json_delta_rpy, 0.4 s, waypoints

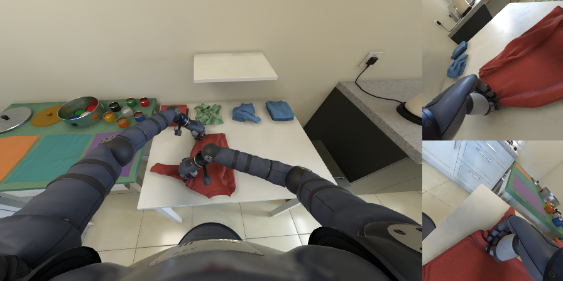R 395 82 16, 0 1 -100, 4 100 1, 6, tips 15 34 124, 21 54 126, 4 56 125, -13 51 121, -28 56 109. L 625 34 17, 0 -1 -100, -7 100 -1, 0, tips 14 -37 126, 21 -52 126, 4 -52 126, -12 -47 122, -28 -51 109. Base. Camera 123 -5 662, 60 -4 -80, -7 -100 0

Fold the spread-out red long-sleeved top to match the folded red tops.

{"right": {"position": {"x": 0.8, "y": -4.6, "z": -2.3}, "rotation": {"roll": -0.3, "pitch": 0.1, "yaw": 0.0}, "grip": 0.00, "thumb": {"thumb_x": -0.1, "thumb_y": 6.4, "thumb_z": 0.2}, "index": {"index_x": 0.1, "index_y": -6.8, "index_z": -1.3}, "middle": {"middle_x": 0.0, "middle_y": -8.6, "middle_z": 0.2}, "ring": {"ring_x": 0.0, "ring_y": -4.2, "ring_z": 0.5}, "little": {"little_x": 0.0, "little_y": -6.6, "little_z": 0.0}}, "left": {"position": {"x": 0.1, "y": 1.1, "z": -4.2}, "rotation": {"roll": 0.3, "pitch": 0.2, "yaw": 0.0}, "thumb": {"thumb_x": 6.1, "thumb_y": -44.5, "thumb_z": -23.4}, "index": {"index_x": -2.8, "index_y": 23.1, "index_z": -11.0}, "middle": {"middle_x": 1.1, "middle_y": 11.8, "middle_z": -6.7}, "ring": {"ring_x": 0.1, "ring_y": 0.4, "ring_z": 0.0}, "little": {"little_x": 0.2, "little_y": 2.0, "little_z": -0.1}}}
